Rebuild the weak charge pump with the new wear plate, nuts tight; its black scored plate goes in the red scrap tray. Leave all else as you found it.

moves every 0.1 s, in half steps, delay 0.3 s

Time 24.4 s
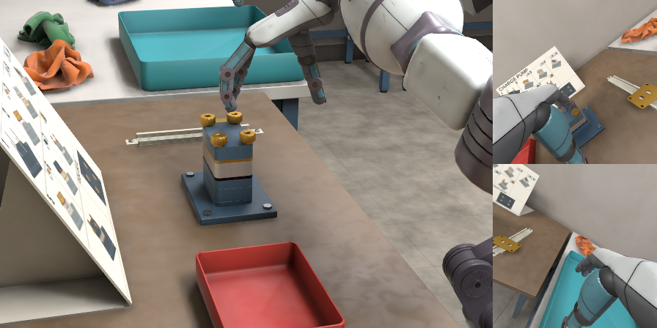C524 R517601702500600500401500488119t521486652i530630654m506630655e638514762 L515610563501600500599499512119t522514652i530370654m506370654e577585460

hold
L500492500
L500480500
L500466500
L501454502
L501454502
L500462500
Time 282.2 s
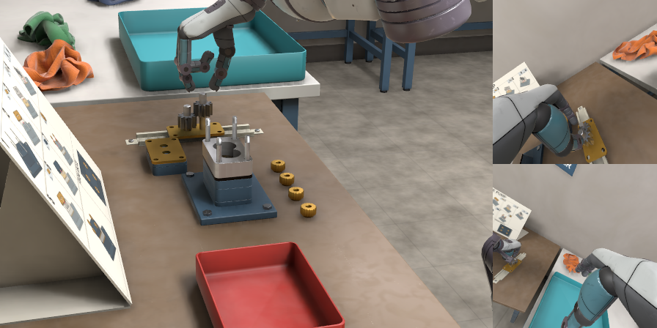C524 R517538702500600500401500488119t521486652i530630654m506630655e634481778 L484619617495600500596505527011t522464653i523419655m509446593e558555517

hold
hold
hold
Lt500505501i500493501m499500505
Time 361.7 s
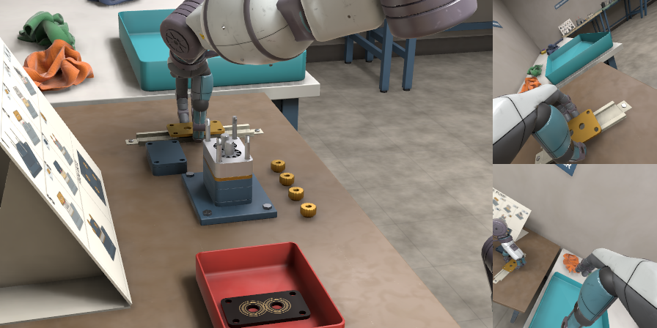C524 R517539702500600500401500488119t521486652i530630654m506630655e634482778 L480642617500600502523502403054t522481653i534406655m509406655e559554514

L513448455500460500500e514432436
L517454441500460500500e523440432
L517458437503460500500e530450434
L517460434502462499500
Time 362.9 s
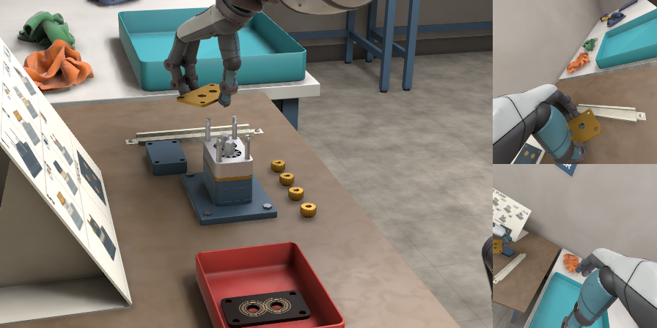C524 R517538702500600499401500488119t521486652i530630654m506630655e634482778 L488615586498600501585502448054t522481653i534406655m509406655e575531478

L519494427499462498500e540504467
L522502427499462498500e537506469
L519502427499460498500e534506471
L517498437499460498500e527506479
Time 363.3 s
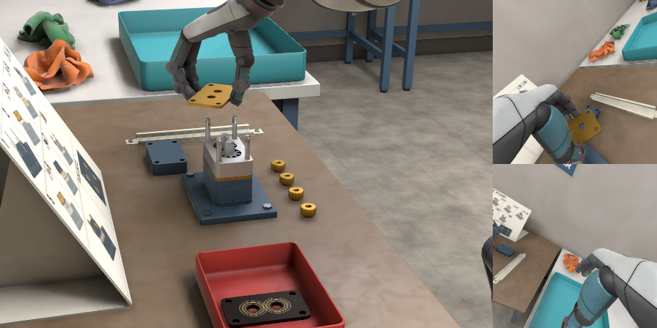C524 R517538702500600500401500488119t521486652i530630654m506630655e634482778 L491612573498600501596503471054t522481653i534406655m509406655e582531472

L514500446499462498500e517506487
L511504456497460500500e508504494
L510506467499462498500
L505504484500476500500
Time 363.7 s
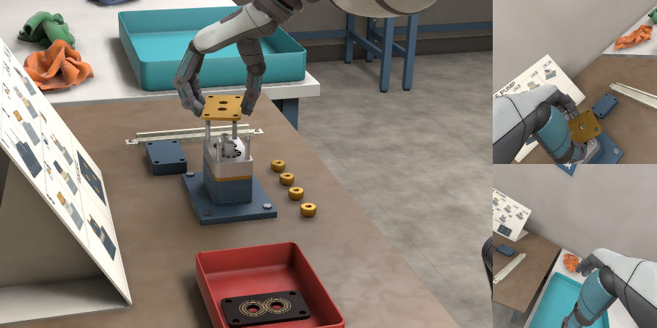C524 R517538702500600500401500488119t521486652i530630654m506630655e634482778 L495612557498600501600502503054t522481653i534406655m509406655e591533465

L504508495
L502508499497500500500
hold
hold
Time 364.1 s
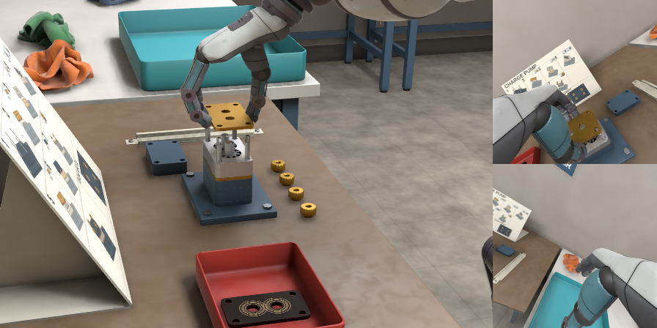C524 R517539702500600500401500488119t521486652i530630654m506630655e634482778 L497613551498600501597502524054t522481653i534406655m509406655e591535464

hold
hold
L497504500
L495508496
L496510498500502500500
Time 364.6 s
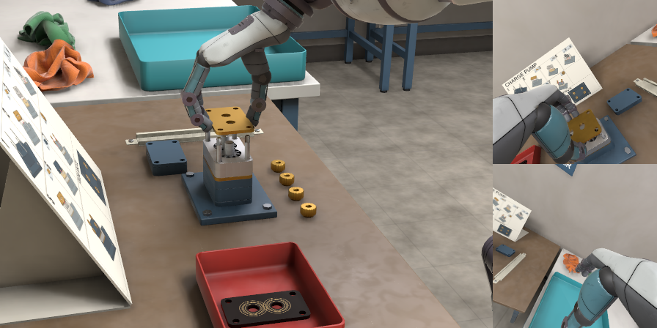C524 R517538702500600500401500488119t521486652i530630654m506630655e634481778 L497614551498600500597502524054t522481653i534406655m509406655e591535465

L499508498
L500508500
L500508500
L500510500
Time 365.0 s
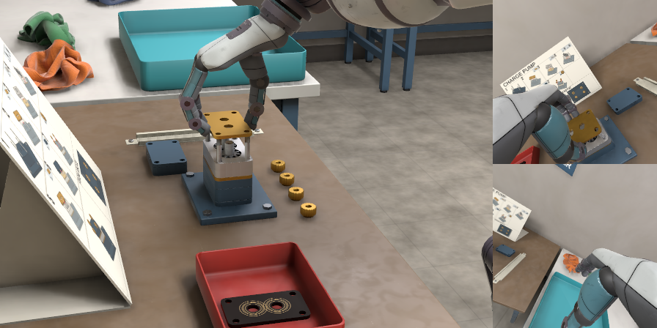C524 R517539702500600500401500488119t521486652i530630654m506630655e634481778 L496616550498600500597502523054t522481653i534406655m509406655e591536465

L500512500
hold
L500502500
hold
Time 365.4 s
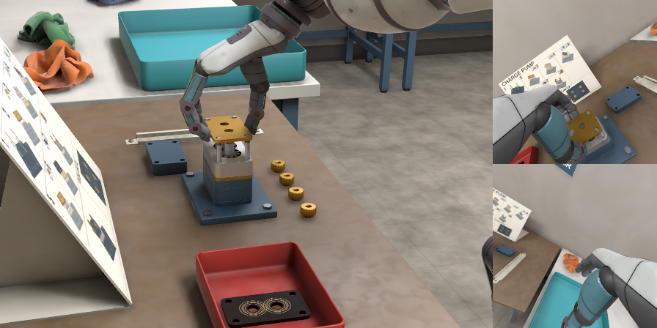C524 R517538702500600500401500488119t521486652i530630654m506630655e634481778 L496618550498600500597502523054t522481653i534407655m509406655e591537465

hold
L500506500
L500514500
L500522500
L500524500
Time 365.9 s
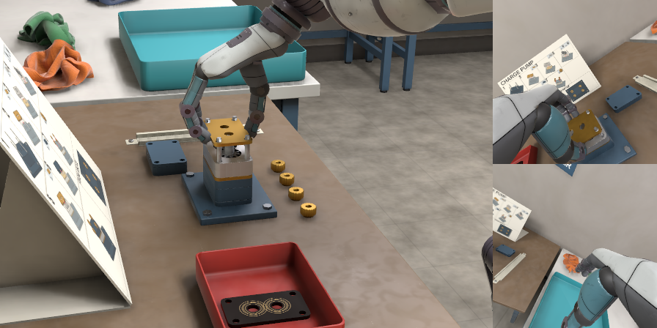C524 R517538702500600500401500488119t521486652i530630654m506630655e634481778 L496619550498600500597502523054t522481653i534407655m509407655e591538465

L500522500e498506504
L500520500e497504502
L500512500e498502501
L500510500
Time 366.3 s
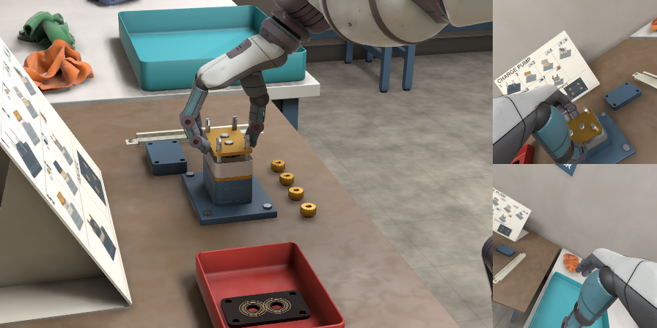C524 R517539702500600500401500488119t521486652i530630654m506630655e634481778 L496624550498600500597502523054t522481653i534407655m509406655e591540466

hold
hold
hold
L499504498t501479497i499510498m499510497
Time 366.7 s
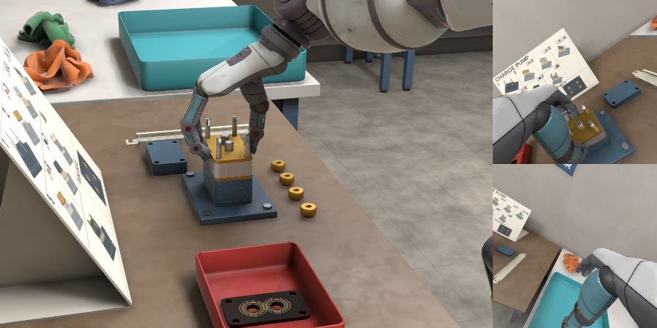C524 R517538702500600500401500488119t521486652i530630654m506630655e634481778 L496626550498600500597502523054t522481653i534407655m509407655e590540466

Lt500493499i500503499m500503499
Lt500501500i500499500m500499500
hold
Li500499500m500499500
Lt500499500i500499500m500499500
Lt500502500i500497500m500497500
Lt500505500i500493500m500493500
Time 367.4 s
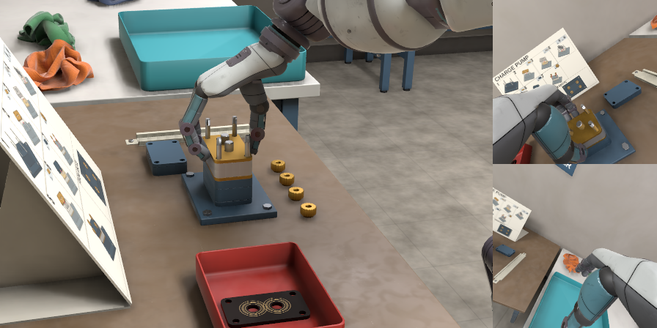C524 R517539702500600500401500488119t521486652i530630654m506630655e634482778 L496626550498600500597502523058t522484653i534405655m509405655e591540466

Lt500509500i500490500m500490500
Lt500507500i500491500m500491500
Lt500502500i500495500m500495500
hold
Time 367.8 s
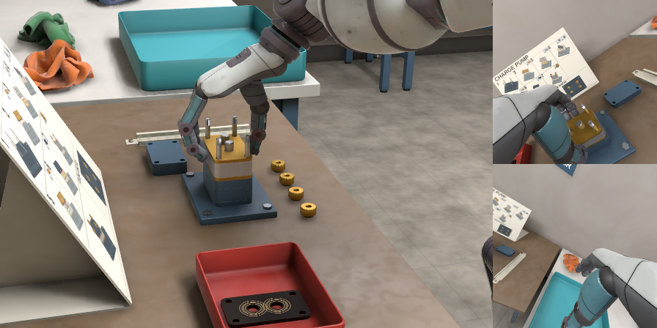C524 R517538702500600500401500488119t521486652i530630654m506630655e634482778 L496626550498600500597502523066t522487653i534400655m509400655e591540466

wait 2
L501488502
L501474502
L500454500t499500500
L498444501e499472493
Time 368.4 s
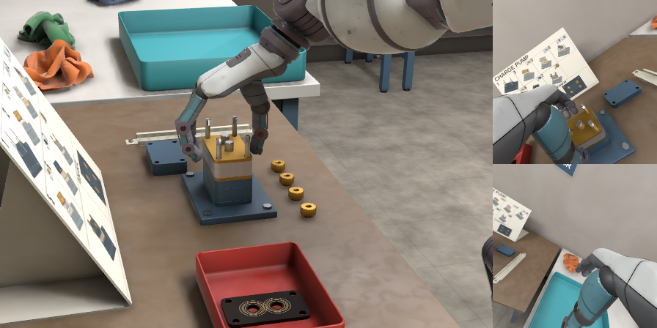C524 R517539702500600500401500488119t521486652i530630654m506630655e634482778 L496626550498600500597502523077t522491653i534393655m509393655e591540466

L491436512e488468501
L480440526e474472515
L461460551e451486538
L443484570e434500559
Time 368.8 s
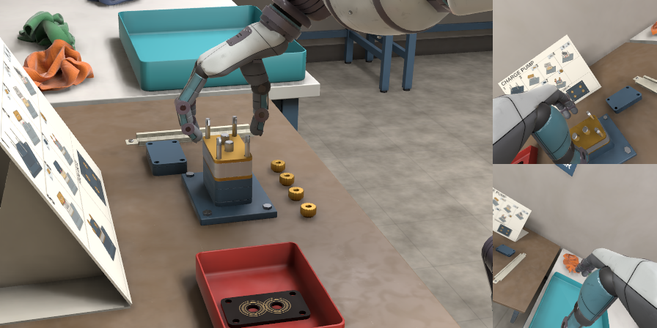C524 R517538702500600500401500488119t521486652i530630654m506630655e634482778 L496616550498600500597502523077t521491653i534393655m509393655e591537465

L437502582e427510572
L436506580e431512574
L440522577e436518575
L446538570e445526573
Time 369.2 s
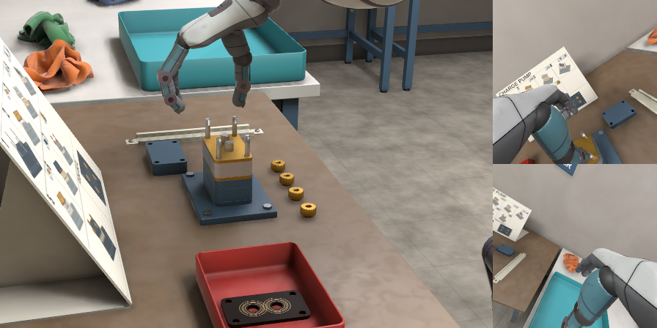C524 R517538702500600500401500488119t521486652i530630654m506630655e634481778 L485610564498600500597502523077t521491653i534393655m509393655e578534476

L454556558e459534567
L462568549e468540560
L471566538501498502500e477538548
L479558529e484534538
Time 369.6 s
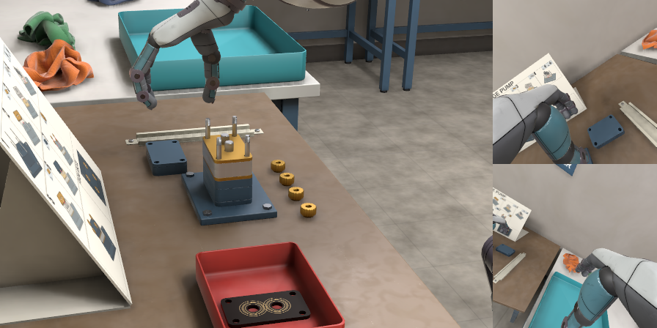C524 R517538702500600500401500488119t521486652i530630654m506630655e634481777 L474617578499600499597501523077t521491653i534393655m509393655e567539491

L483538518
L490526510
L495514506
hold
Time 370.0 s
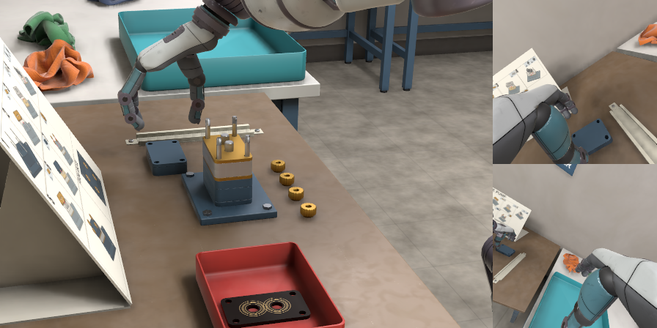C524 R517539702500600500401500488119t521486652i530630654m506630655e634482778 L469627584499600500597501524077t521491653i534393655m509393655e563544499

hold
L500502500
hold
hold
hold
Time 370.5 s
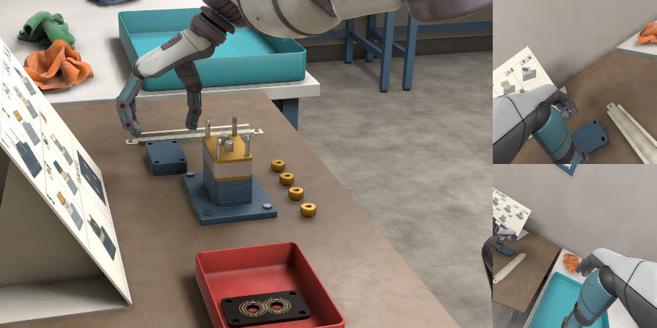C524 R517538702500600500401500488119t521486652i530630654m506630655e634482778 L468630586498600500597502524077t521491653i534393655m509393655e563547501

L502512499
L502526499
L503544500500502500500
L502548499e502520509
L502546499
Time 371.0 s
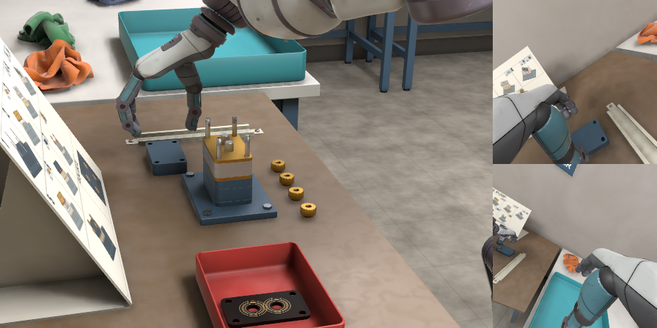C524 R517538702500600500401500488119t521486652i530630654m506630655e634482778 L469632586498600500597502524077t521491653i534393655m509393655e563548501

L502538499t500498500i500502500m500502500
L503528500t500495500i500505500m500505500
L500514500i500505500
L500504500t500496500i500505500m500505500
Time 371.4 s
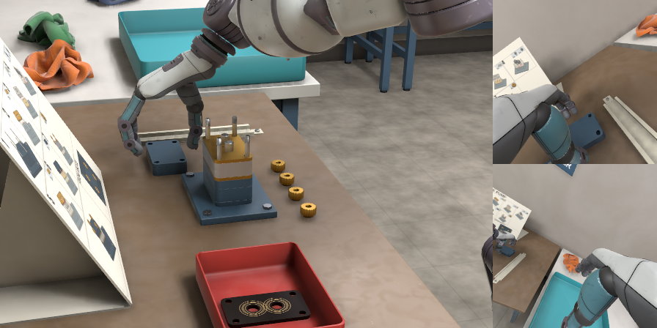C524 R517538702500600500401500488119t521486652i530630654m506630655e634481778 L469641586498600500597502523077t521491653i534393655m509393655e564553503

Lt500496500i500505500m500505500
Lt500496500i500505500m500505500
Lt500496500i500505500m500505500
Lt500496500i500505500m500505500
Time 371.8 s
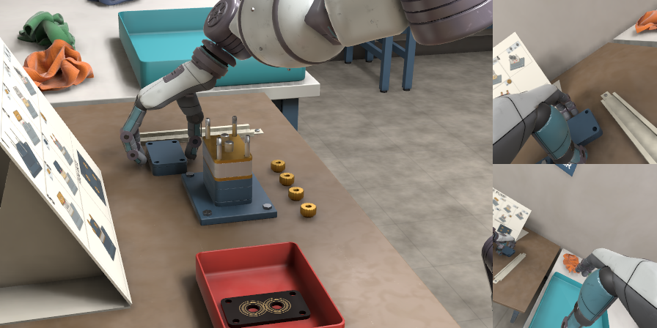C524 R517538702500600500401500488119t521486652i530630654m506630655e634482778 L469644586498600500597502523066t521486653i534399655m509399655e564554503

Lt500496500i500505500m500501500
Lt501492499m500504498
Lt502472495i499513498m499513496
Lt504455487i498522495m499522493
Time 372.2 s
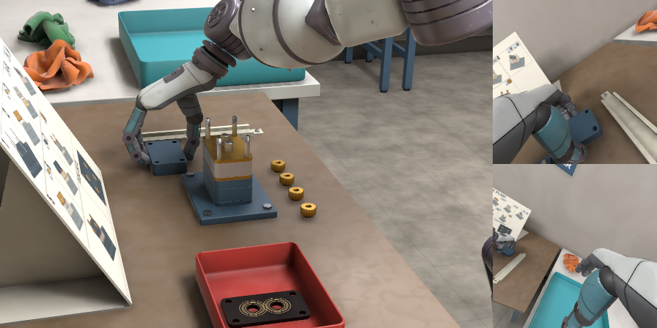C524 R517539702500600500401500488119t521486652i530630654m506630655e634482778 L469644585498600500597502523057t521482653i534405655m509404655e564554503

Lt505451484i497525494m499524492
Lt505450483i497527493m499527491
L500492500
L500484500i498528493
L498468501m498526492
L500450500e495472491
L505436496e498462484
L511422489e502460476
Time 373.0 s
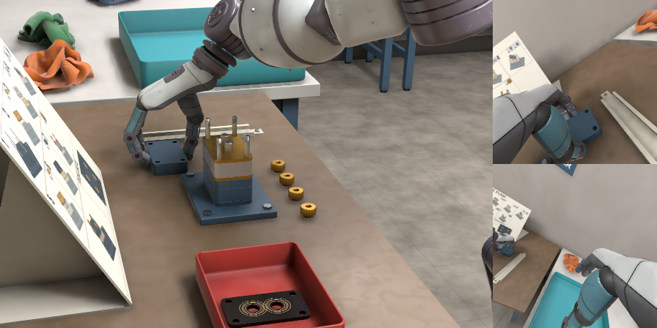C524 R517539702500600500401500488119t521486652i530630654m506630655e634482778 L469644585498600500597502523053t521479653i534406655m510406654e564554503

L518414478e509458463
L524408469e514452453
L531408461e521450448
L536408455e527452444
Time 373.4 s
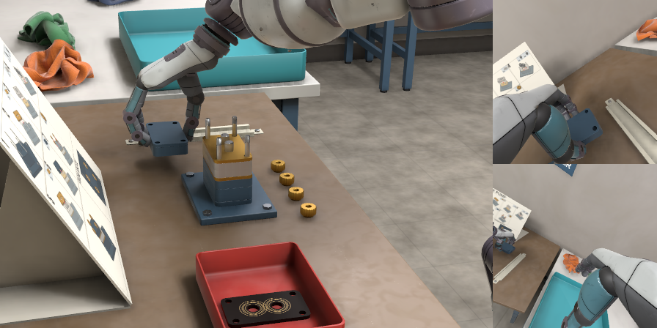C524 R517538702500600500401500488119t521486652i530630654m506630655e634481778 L470632585498600500597502523053t521479653i534406655m509406654e564548500

L545426444e538460438
L555450434e550470431
L561472425e559478429
L560486423e563486431
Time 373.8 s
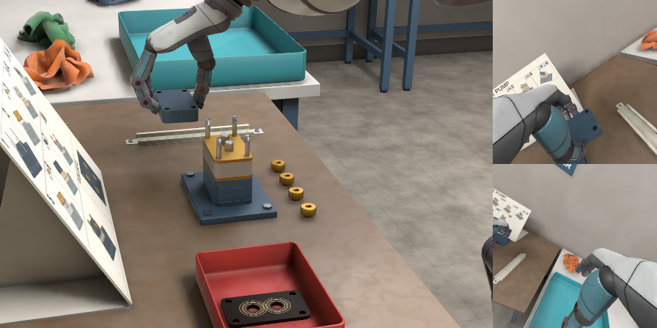C524 R517539702500600500401500488119t521486652i530630654m506630655e634482778 L477613576497600500597503523053t521479653i534406655m509406654e571537485

L556494429e559490439
L547496440e552492452
L539496452499498498500e543492461
L530498464e535494473
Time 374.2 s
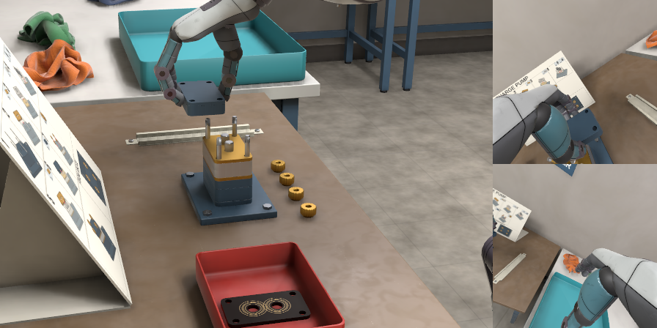C524 R517539702500600499401500488119t521486652i530630654m506630655e634482778 L487609563497600500597503523053t521479653i534406655m509406654e580534474

L518502478e521498484
L508504491e509500493
L503504498e502500499
hold
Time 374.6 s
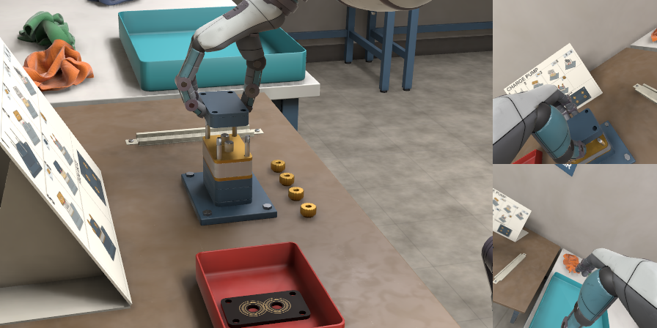C524 R517538702500600500401500488119t521486652i530630654m506630655e634481778 L496609551498600500597502524053t521479653i534406655m509406654e591533465

L500494500
hold
hold
hold
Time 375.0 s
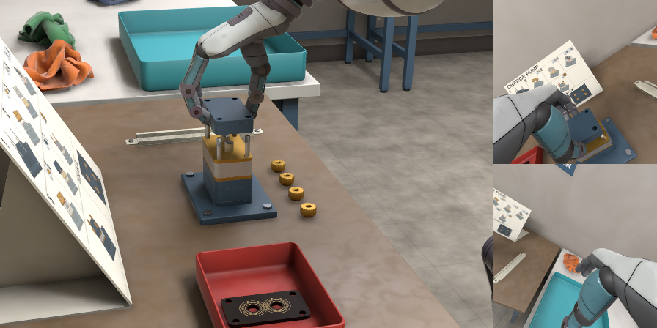C524 R517538702500600500401500488119t521486652i530630654m506630655e634481778 L496611550498600499597502524053t521479653i534406655m509406654e591533464

hold
L501498502
L502500503500502500500
L502504503
L501504502
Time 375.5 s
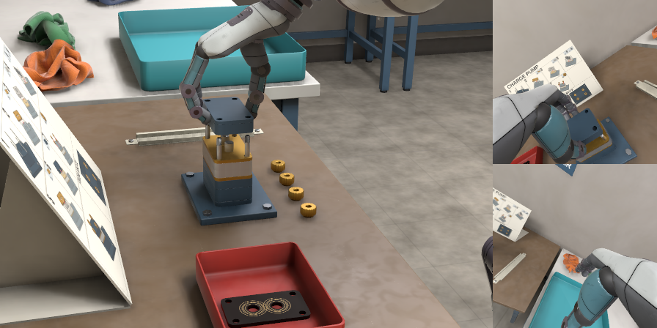C524 R517539702500600500401500488119t521486652i530630654m506630655e634481778 L496611550498600499597502524053t521479653i534406655m509406654e591533465

L501504502
L501504502
L501506502
L500506500
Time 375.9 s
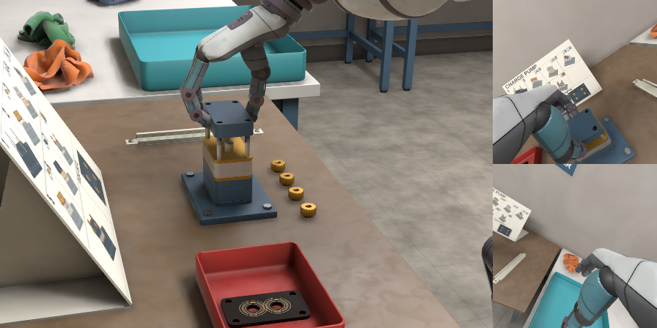C524 R517539702500600500401500488119t521486652i530630654m506630655e634481778 L497613551498600499597502523053t521479653i534406655m509406654e591535465

L500502500
hold
hold
hold
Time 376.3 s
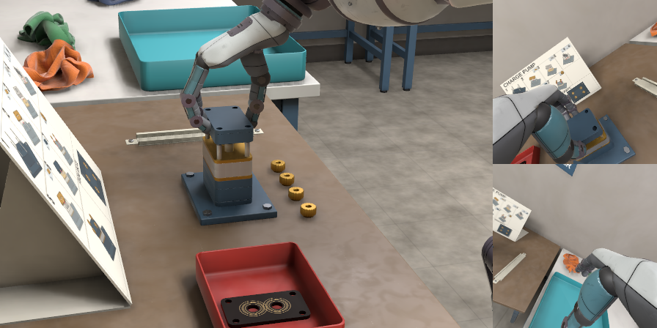C524 R517539702500600500401500488119t521486652i530630654m506630655e634481778 L496615551499600500597502523053t521479653i534406655m509406654e591536465

hold
L503492500
Lt504450483i497527493
hold
L501492502
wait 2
L501500502
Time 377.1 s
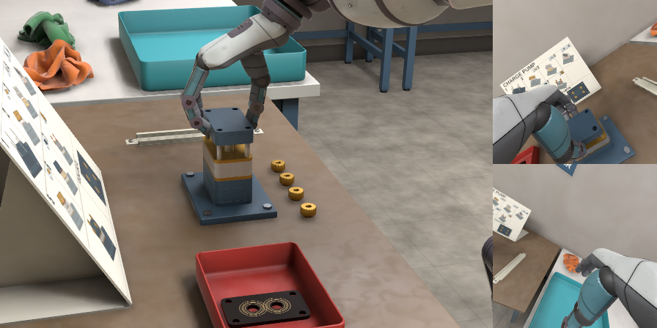C524 R517539702500600500401500488119t521486652i530630654m506630655e634481778 L497615551498600499597502523053t521479653i533406655m508406654e591536465

L501506502
L503514500e498504501
L503516500e498504501
L502516499e498506501
L502512499e501506502
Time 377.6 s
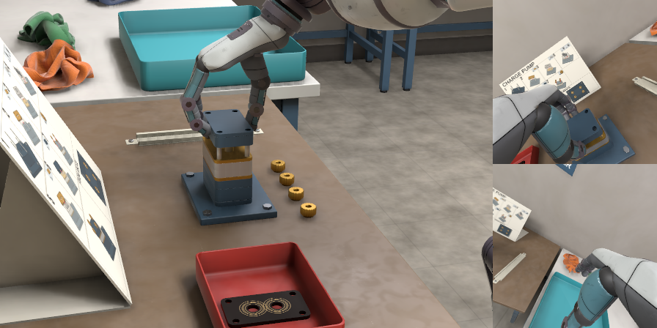C524 R517539702500600500401500488119t521486652i530630654m506630655e634481778 L497617551498600500597502523053t521479653i533406655m508406654e591537465

L503506500e501504502
L501500502
hold
hold
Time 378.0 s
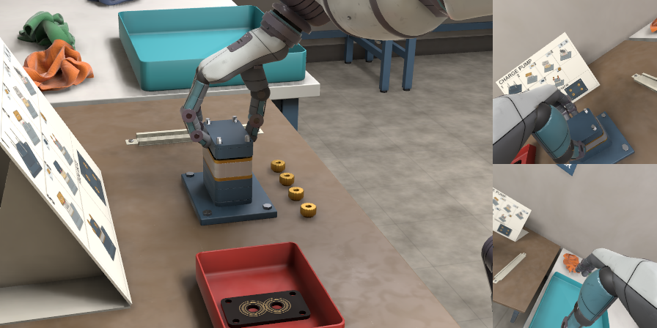C524 R517539702500600500401500488119t521486652i530630654m506630655e634482778 L497621551498600499597502523053t521479653i533406655m508406655e591538466

hold
L503500500t501473495i499514498m500513497
L503498500t500499500i500500501m500501500
Lt500501500i500499500m500499500
hold
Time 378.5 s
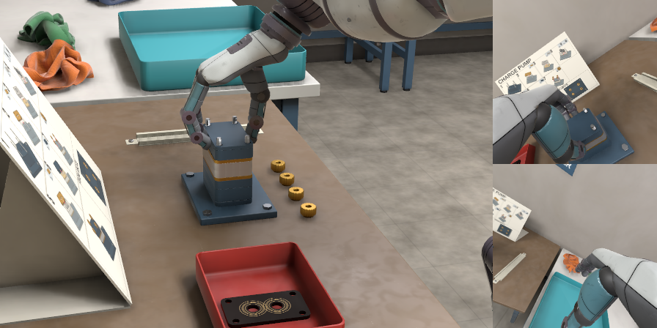C524 R517539702500600500401500488119t521486652i530630654m506630655e634481778 L497621551498600500597502523053t521479653i533406655m508406655e591538466

Lt500500499i500500499
Lt500501500m500500499
Lt500504500i500496500m500496500
Lt500508500i500492500m500492500
Lt500508500i500489500m500489500
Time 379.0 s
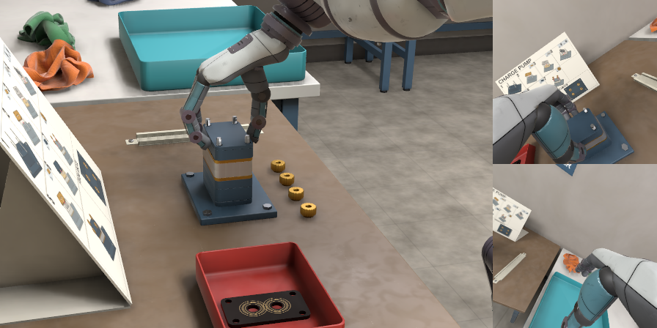C524 R517539702500600500401500488119t521486652i530630654m506630655e633481778 L497621551498600500597502523058t521482653i533403655m508403655e591538466

hold
Li500497500m500497500
Li500501500m500501500
Lt501500500i500502500
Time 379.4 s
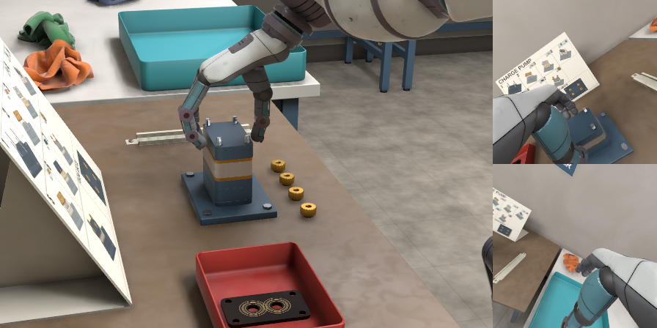C524 R517539702500600500401500488119t521486652i530630654m506630655e634481778 L497621551498600500597502523075t521489653i534393655m509393655e591538466

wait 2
L500490500
L500478500
L497464500e501478494
L500458500e499476493
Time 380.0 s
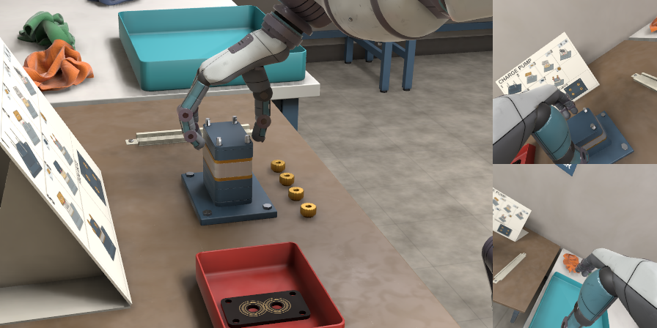C524 R517539702500600500401500488119t521486652i530630654m506630655e634481778 L497621551498600500597502523077t521491653i533393655m509393655e591538466

L500462500e501480494
L501474502e500488497
L498482501
hold
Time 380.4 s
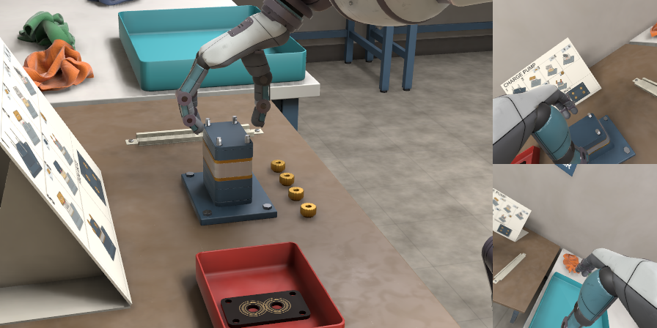C524 R517539702500600500401500488119t521486652i530630654m506630655e634481778 L497614551498600500597502523077t521491653i533393655m509393655e591535465

L500502500
hold
hold
hold
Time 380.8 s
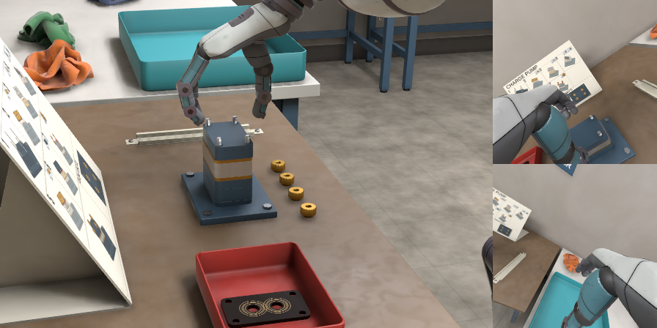C524 R517539702500600500401500488119t521486652i530630654m506630655e634481778 L497611551498600499597502523077t521491653i533393655m509393655e591533465

Li500499500m500502500
Lt500505501i497493501m499516495
Lt500514501i493485501m498541475
Lt500519499i490483499m499546453
Lt500517498i492486497m502530449
Lm502511467
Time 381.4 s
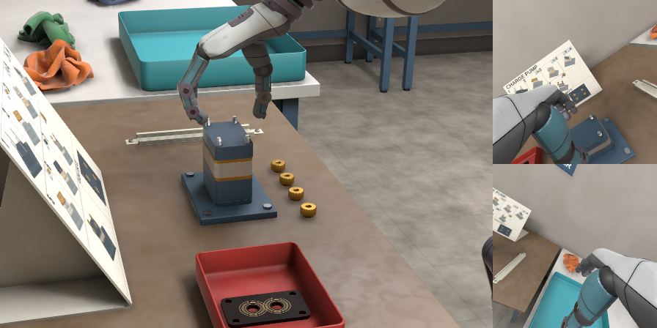C524 R517539702500600500401500488119t521486652i530630654m506630655e634481778 L497611551498600499597502523077t521494654i532388655m508405651e591533465

Li498497499
Lm500501495
Lm500500498
L505496496500496500500t500492502i500503501
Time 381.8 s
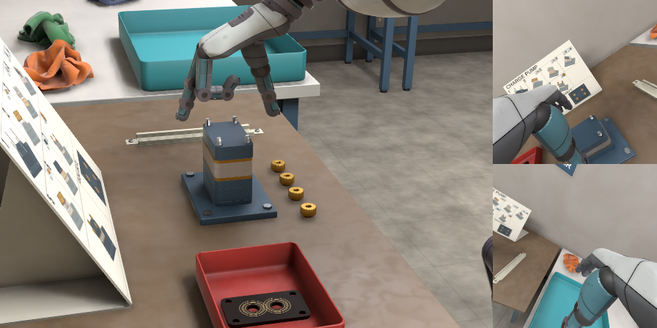C524 R517538702500600500401500488119t521486652i530630654m506630655e634481778 L497611551498600499597502523085t521513652i522371653m509445595e591533465

L515492493500486500500t500489502i500506502
L530490487500478500500t500487501i500509502
L547494479500476500500t500488500i500510501
L565498467500476500500t500490500i500510500e532498475
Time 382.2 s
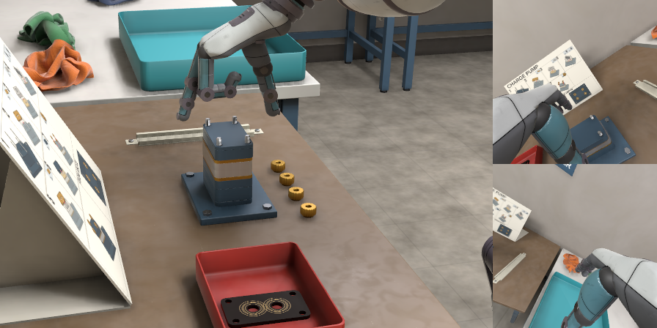C524 R517539702500600500401500488119t521486652i530630654m506630655e634481778 L497611551498600500597502525080t521510653i522372653m509445593e591533465

L581500457502474499500t500491500i500510500e545496467
L588510457500474497500t500490500i500510500e551502468
L588528457499476498500t500490500i500510500e552512472
L571556465499476498500t500491500i500509500e536524485
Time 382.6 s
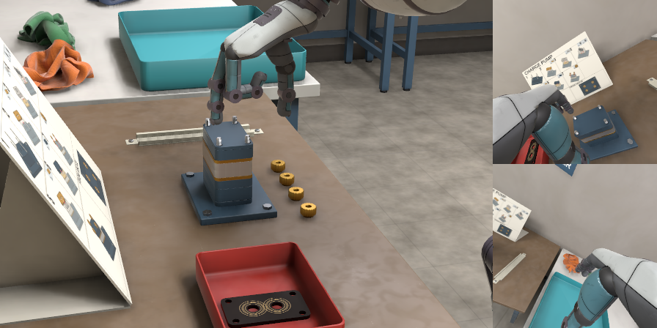C524 R517539702500600499401500488119t521486652i530630654m506630655e634482778 L510610544498600500590502543056t522493654i522388655m509445593e598534459

L547582476500476497500t500491500i500510500e513538500
L523586487500476497500t500492500i500510500e493542513
L512580493499476498500t500491500i500511500e485544519
L508560497499476498500t500491500i501511500e483536521
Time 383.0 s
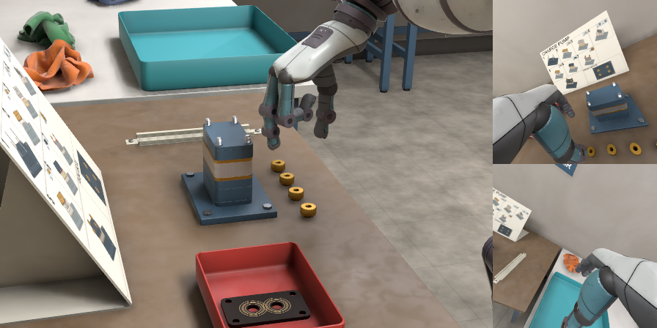C524 R518539702500600500401500488119t521486652i530630654m506630655e633482778 L524617537498600500582501557040t521483654i522399655m509445593e606536456

L506540498500476500500t500497500i501507500e482528519
L504524499500482500500t500497500i500504500
L503512500500490500500t500498499i500504499
L497502500t501491498i501510498m500500497
